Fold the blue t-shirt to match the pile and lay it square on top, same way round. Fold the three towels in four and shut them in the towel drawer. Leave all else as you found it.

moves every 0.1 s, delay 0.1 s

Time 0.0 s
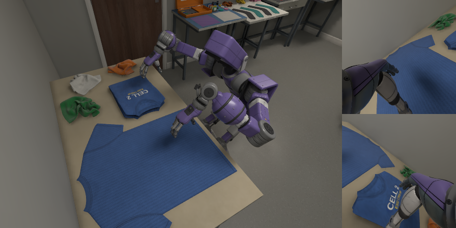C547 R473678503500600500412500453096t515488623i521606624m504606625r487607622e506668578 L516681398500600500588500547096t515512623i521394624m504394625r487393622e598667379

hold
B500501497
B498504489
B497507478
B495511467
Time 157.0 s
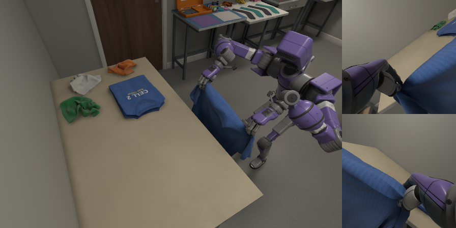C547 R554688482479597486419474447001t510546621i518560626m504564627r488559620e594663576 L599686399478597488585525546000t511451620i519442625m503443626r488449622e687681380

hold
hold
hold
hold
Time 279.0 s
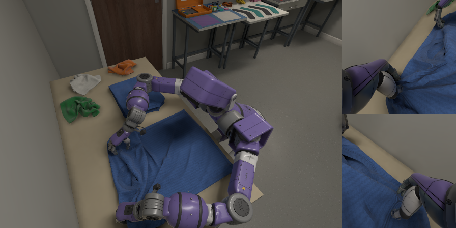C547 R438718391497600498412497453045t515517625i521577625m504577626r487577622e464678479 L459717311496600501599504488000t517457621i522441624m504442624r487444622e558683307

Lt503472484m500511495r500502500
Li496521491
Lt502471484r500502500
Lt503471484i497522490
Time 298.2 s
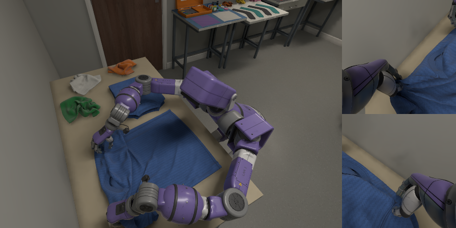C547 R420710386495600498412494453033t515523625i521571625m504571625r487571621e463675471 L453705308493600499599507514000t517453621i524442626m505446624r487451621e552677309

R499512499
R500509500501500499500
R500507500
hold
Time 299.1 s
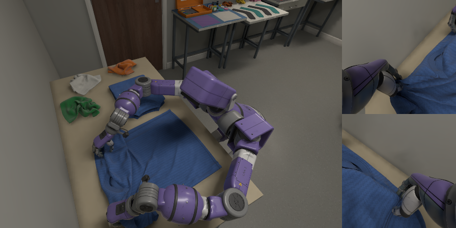C547 R419716386497600499412497453031t515524625i521570625m504570625r487570621e463678471 L453705308493600499599507514000t517453621i524442626m505446624r487451621e552677309

Rt500502500r500496500
Rt501512497i500493499m500495499r500494500
Rt500501500i500498500m500498500r500498500
Rt500506498i500496499m500498499r500496500
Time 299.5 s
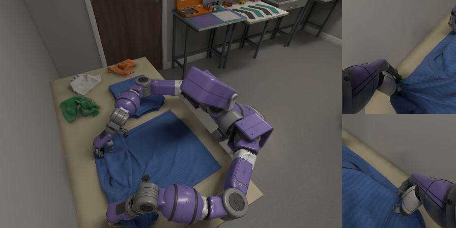C547 R419716386497600499412497453022t515530624i521567625m504568625r487566621e463678471 L453705308493600499599507514000t517453621i524442626m505446624r487451621e552677309

Rt499494501i500501500m500500501r500501500
Rt500498501i500499500m500498500r500498500
Rt500502500i500499500m500499500r500497500
Rt502520494i499490497m500495498
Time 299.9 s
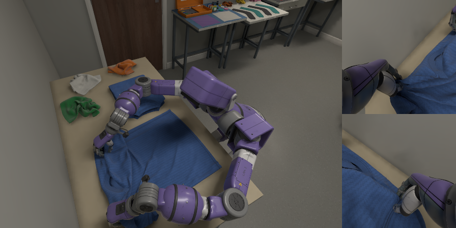C547 R419716386497600499412497453020t515530624i521565625m504565625r487564622e463678471 L453705308493600499599507514000t517453621i524442626m505446624r487451621e552677309

Rt504532486i499482494m501491497r500497500
Rt504529486i499483494m501490497
Rt503522488i500485494m500492497r500497500
Rt503521488i500483493
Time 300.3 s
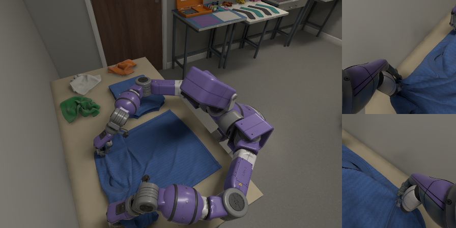C547 R419716386497600499412497453000t516546619i520558623m504559623r487561622e463678471 L453705308493600499599507514000t517453621i524442626m505446624r487451621e552677309

Rt503522488i499482493m500493497r500497500
Rt503522488m501493498r500497500
Rt503523488i498481493m501493498
Ri499480492m501492497r500498500
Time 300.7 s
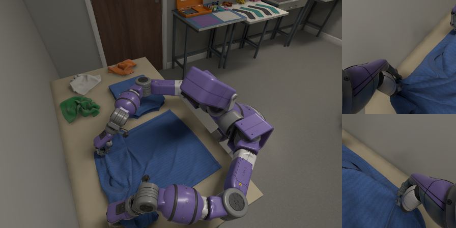C547 R419716386497600499412497453000t516547620i521558624m504557623r487557622e463678471 L453705308493600499599507514000t517453621i524442626m505446624r487451621e552677309

Rt503524487m500491497r500498500
Rt503525486i499479491m500491496r500497500
hold
Rt505526485m501491496
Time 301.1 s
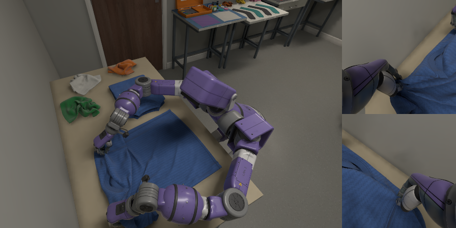C547 R419716386497600499412497453000t514547620i516558625m503556624r487554622e463678471 L453705308493600499599507514000t517453621i524442626m505446624r487451621e552677309

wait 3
R500498500
R500496500i503478490
R499493501
R498492501
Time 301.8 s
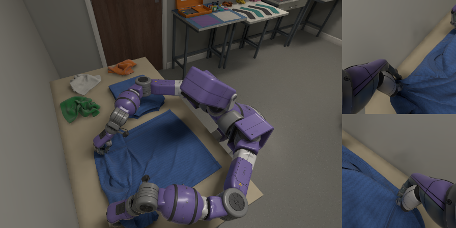C547 R419715386497600498412497453000t515547620i518558625m503556624r487553622e463677471 L453705308493600499599507514000t517453621i524442626m505446624r487451621e552677309

R496489501t504526485
R495488501
R493487501499500501500
R492489502499500502500i499477490r500499500
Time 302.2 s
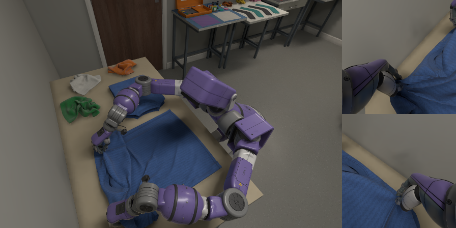C547 R418710386497600499412497453000t517547621i521558625m504555624r487553622e463676470 L453705308493600499599507514000t517453621i524442626m505446624r487451621e552677309

R490490502499500502500m501491496
R489492503
R489494502499500501500
R491496502t504527485
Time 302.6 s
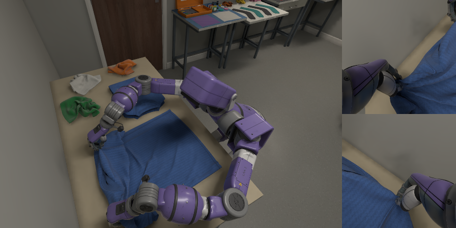C547 R413706387495600497412494453000t516547621i519558625m504554624r487552622e463674470 L453705308493600499599507514000t517453621i524442626m505446624r487451621e552677309

R493498501
R495498501500500501500
Rt504527484i501476490m501491496r500499500
hold
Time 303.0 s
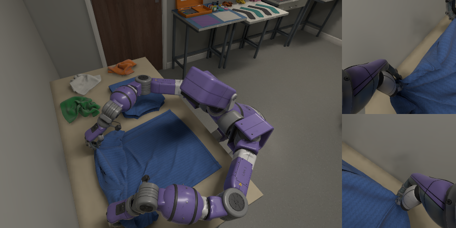C547 R411705388494600497412493453000t516547621i519559625m504555624r487552622e463674470 L453705308493600499599507514000t517453621i524442626m505446624r487451621e552677309

R500500500i501475489m501490495
Rt504528483r501499500
hold
Rr500499500
hold
R500499500
R500495501499500501500 L501495500499499501500e503495499
R500490501498500502500 L501490500499497503500e504494498
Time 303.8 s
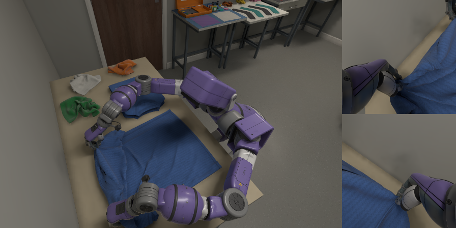C547 R411705388494600497412493453000t516547621i519558626m503554624r487550622e463674470 L453705308493600499599507514000t517453621i524442626m505446624r487451621e552677309

R500483503498500504500 L502482500499496505500e506493497
R500479504498500505500 L502479501499495505500e508493497
R500471505497500506500 L503472501498494507500
R500467506496500507500e503486512 L505467501498492508500
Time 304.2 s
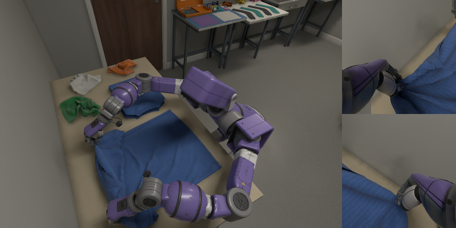C547 R410698389488599494413486453000t516547621i519558626m503554624r487550622e463672472 L453698308487599496597514520000t517453621i524442626m505446624r487451621e555674308

R502464506495500507500e503487512 L506464501498492509500
R502464507495500508500e503489512 L506464502497491509500
R503466506496500508500 L506466503497491508500m500510495
R503464506496500508500 L506464503497492509500
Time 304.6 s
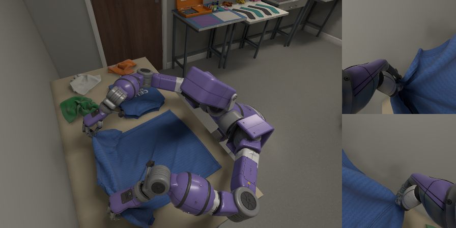C547 R411683391477597487415474454000t516547621i519558626m503554624r487550622e464667476 L455684308475596491591526531000t517453621i524442626m505446624r487451621e559670306

R505464505496500508500 L508464503497493509500
R506465505495500508500 L508465504497495508500
R507466506495500508500 L509465505496497508500
R508466507495500508500 L509465505496498509500
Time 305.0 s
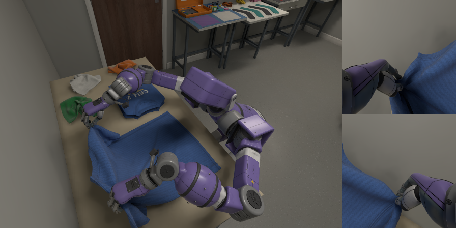C547 R412669393466592481419461456000t516547621i519558626m503554624r487550622e466663480 L458669309465592484584538537000t517453621i524442626m504446624r487451621e561666306

R510466506496500508500 L511466506496498508500e508489500
R511467507496500508500 L512467506496498508500e510489499
R512467508496500508500 L513467507496498508500e510490499
R513468509496500508500 L514468508496498508500e509493499
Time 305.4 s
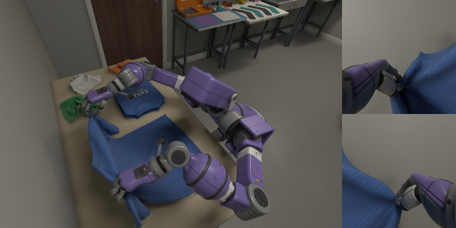C547 R416656395457587476423451459000t516547621i519558626m503554624r487550622e467660484 L461656311456587479579549537000t517453621i524442626m504446624r487451621e564662306

R514468509496500508500 L514468509496498508500e507492500
R516468510495500508500 L515469509496498508500e508491500
R517468510495500508500 L516468509496498508500
R517470510496500508500 L517470509496498508500
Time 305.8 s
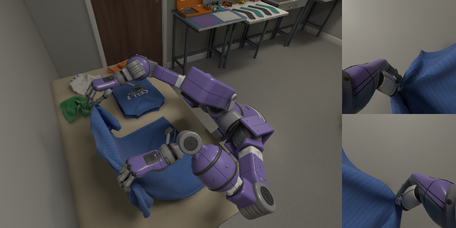C547 R422641399446579470430439463000t516547621i519558626m503554624r487550622e469657487 L468641315446579472570561536000t517453621i524442626m504446624r487451621e567659306

R515475508497500507500 L515475508497499507500
R512479507497500506500 L512479507497499506500
R509485505498500504500 L509484505498499504500
R507488504498500503500 L507489504498499503500
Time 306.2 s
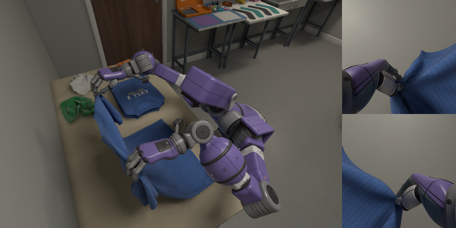C547 R427632402440573467436431465000t516547621i519558626m503554624r487550622e471654490 L473632317439573468564569534000t516453621i524442626m504446624r487451621e570656306

R504494502 L504494502
hold
hold
hold
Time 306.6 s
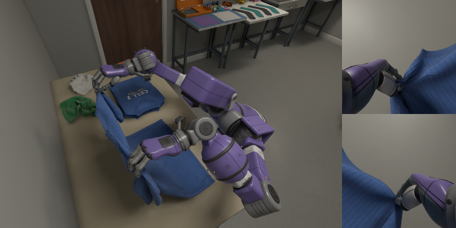C547 R429628403438571466438429467000t516547621i519558626m503554624r487550622e471654491 L475629319438570466562571534000t516453621i524442626m504446624r487451621e570655306

hold
hold
hold
B499500500
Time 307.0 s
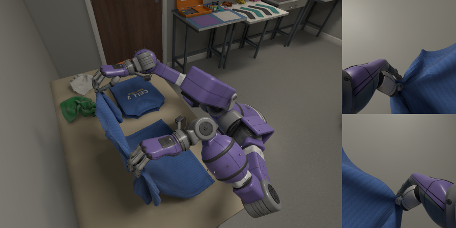C547 R429629403438571466438429467000t516547621i519558626m503554624r487550622e471654491 L474629319438570466562571534000t516453621i524442626m504446624r487451621e570655306

B495500500
B488500500
B481500500
B473500500
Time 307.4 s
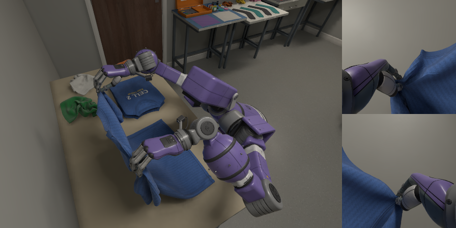C547 R431629404438571466438429466000t516547621i519558626m503554624r487550622e473654492 L477629320438571466562571534000t516453621i524442626m504446624r487451621e572655307

B466500500
B460500500
B453500500
B447500500
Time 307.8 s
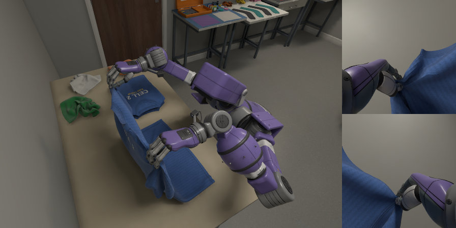C547 R444629411438571466438429466000t516547621i519558626m503554624r487550622e485654498 L489629327438571466562571534000t516453621i524442626m504446624r487451621e583655313

B441500500
B438500500
B434500500
B430500500
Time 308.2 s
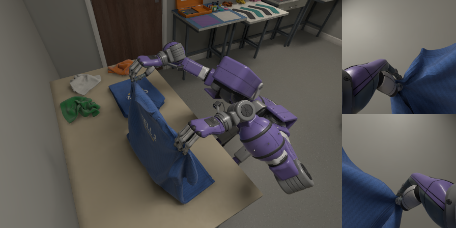C547 R462628421438571466438429467000t516547621i519558626m503554624r487550622e505654509 L508629337438570466562571534000t516453621i524442626m504446624r487451621e604655324

L502498501 B428500500
B426500500
B423500500
B424500500
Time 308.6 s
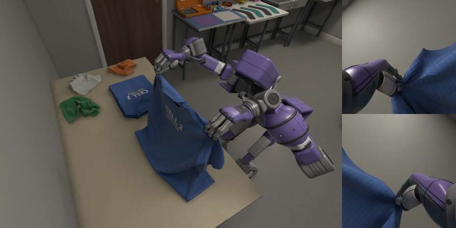C547 R492629437438571466438429466000t516547621i519558626m503554624r487550622e531654523 L537629352438571466562571534000t516453621i524442626m504446624r487451621e630655338

B423500501
B425500501
B426500500
B428500500
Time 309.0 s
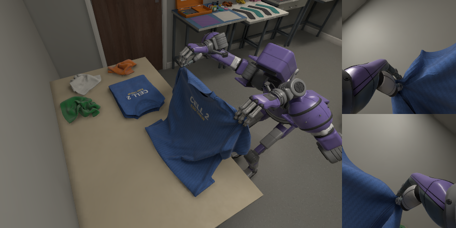C547 R519629451438571466438429466000t516547621i519558626m503554624r487550622e559654538 L565629367438570466562571534000t516453621i524442626m504446624r487451621e658655353

B431500500
B435500500
B441500500
B445500500
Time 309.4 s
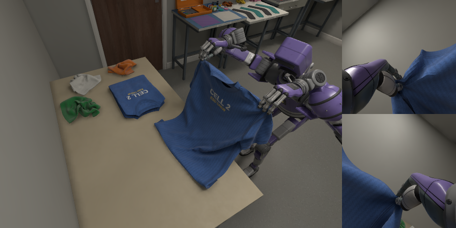C547 R544628465438570466438429467000t516547621i519558626m503554624r487550622e584654552 L590628381438570466562571534000t516453621i524442626m504446624r487451621e683655366

B449500500
B457500500
B462500500
B470500500
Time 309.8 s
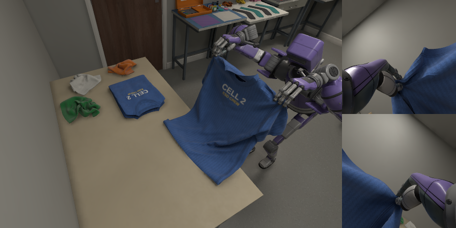C547 R562628474438571466438429466000t516547621i519558626m503554624r487550622e602654562 L608628390438570466562571534000t516453621i524442626m504446624r487451621e701655376

B477500500
B485500500
B492500500
hold
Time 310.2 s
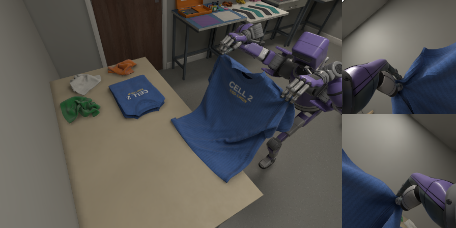C547 R569628478438571466438429466000t516547621i519558626m503554624r487550622e611654566 L615628394438570466562571534000t516453621i524442626m504446624r487451621e710655381

hold
hold
hold
hold
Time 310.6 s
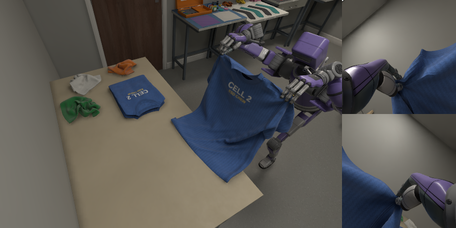C547 R569629478438571466438429466000t516547621i519558626m503554624r487550622e612654567 L615629394438570466562571534000t516453621i524442626m504446624r487451621e711655382

hold
hold
L500500500
hold
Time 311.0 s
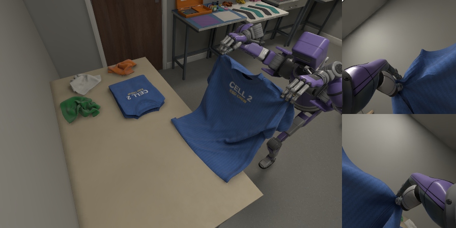C547 R569629478438571466438429466000t516547621i519558626m503554624r487550622e612654567 L615629394438570466562571534000t516453621i524442626m504446624r487451621e711655382

hold
hold
hold
hold
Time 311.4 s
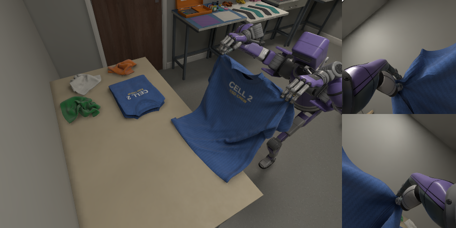C547 R569629478438571466438429466000t516547621i519558626m503554624r487550622e612654567 L615629394438570466562571534000t516453621i524442626m504446624r487451621e711655382

hold
R501504501 L502503501500500499500
R503508502501500499500 L503508502501500499500
R505513503502500497500 L505513502501500498500
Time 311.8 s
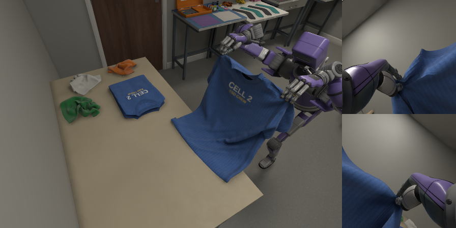C547 R569629478438571466438429466000t516547621i519558626m503554624r487550622e612654567 L615629394438571466562571534000t516453621i524442626m504446624r487451621e711655382

R506516503502500497500 L506516503502500497500
R507521505502500496500 L507521504502500496500
R508525506503500495500 L508526505503500495500
R508527505503500495500 L507528505503500494500
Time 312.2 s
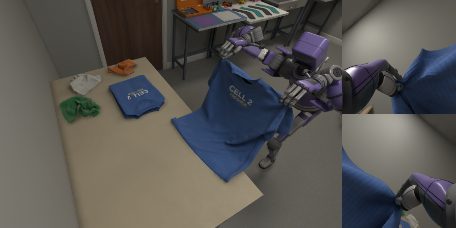C547 R572636480441574468435433465000t516547621i519558626m503554624r487550622e612656569 L618636396441574468565567535000t516453621i524442626m504446624r487451621e713658380

R507528504503500495500 L506528504503501494500
R505529503503501495500 L504529502503501494500e507508497
R503530502503501494500 L503529501503500495500e508505498
R501530501504500494500 L502530501503500494500e506506498
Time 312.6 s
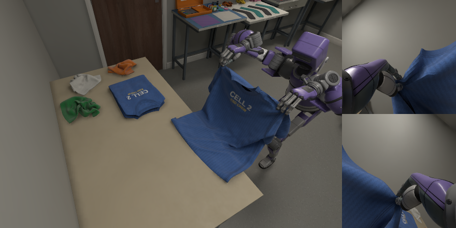C547 R575649482447580472430440462000t516547621i519558626m503554624r487550622e613660572 L621649397447580472571560538000t516453621i524442626m504446624r487451621e716661379

R499529500504500493500 L500529500504500494500
R499529499504500493500 L499530499504500493500
R499529499504500493500e500504502 L498530499504500493500
R498530499504500494500 L498529499504500493500
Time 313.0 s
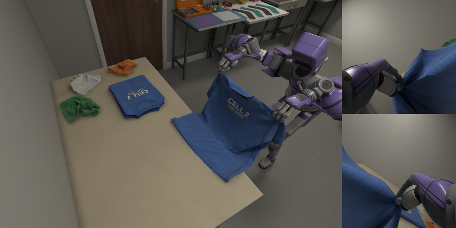C547 R575662482455586476424449459000t516547621i519558626m503554624r487550622e612663573 L621662397455586476575551541000t516453621i524442626m504446624r487451621e717664378

R498529499503500494500 L498529499504500493500
R497531498503500493500 L497530498504500493500
R496529498503500493500 L496529497503500493500
R496525498503500494500 L496525498503500494500
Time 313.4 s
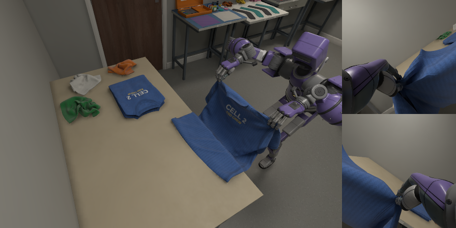C547 R575673482462590480421457457000t516547621i519558626m503554624r487550622e612666574 L620673397462590480580543543000t516453621i524442626m504446624r487451621e717668378

R496521498503500495500 L496521498502500495500
R497516498502500496500 L497516499502500497500
R497511499 L498511499501500498500
R499505500501500499500 L499506499501500499500
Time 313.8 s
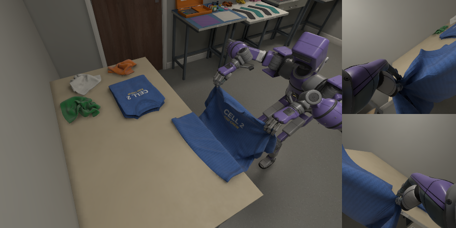C547 R573682481469594483418465456000t516547621i519558626m503554624r487550622e611669572 L619682396469593483582535544000t516453621i524442626m504446624r487451621e715671378

R499502500
R500500500
hold
hold
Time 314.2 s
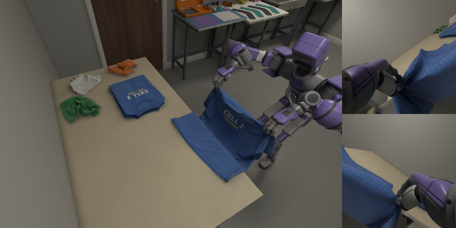C547 R573683481470594484417466456000t516547621i519558626m503554624r487550622e611669572 L619683396470594484583534545000t516453621i524442626m504446624r487451621e715671378

hold
hold
hold
hold
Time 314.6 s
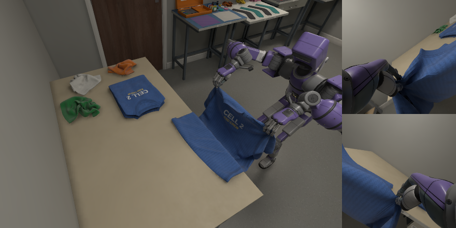C547 R573683481470594484417466456000t516547621i519558626m503554624r487550622e611669572 L619683396470594484583534545000t516453621i524442626m504446624r487451621e715671378

hold
hold
hold
hold
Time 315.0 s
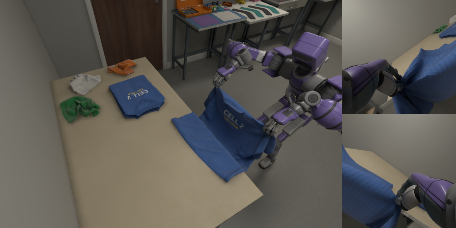C547 R573683481470594484417466456000t516547621i519558626m503554624r487550622e611669572 L619683396470594484583534545000t516453621i524442626m504446624r487451621e715671378

hold
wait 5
R501503500 L501503501500500499500
R502507501500500499500 L502506501
R504512502501500498500 L504511502501500499500
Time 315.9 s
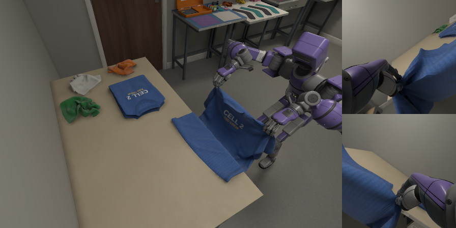C547 R573684481470594484417466455000t516547621i519558626m503554624r487550622e611669572 L619684397470594484583534545000t516453621i524442626m504446624r487451621e715671378

R505515503 L505515503501500498500e505503499
R507519504501500498500 L507519504501500497500e508503498
R507522505501500497500 L508522504501500497500
R508524505502500497500 L508524504502500497500
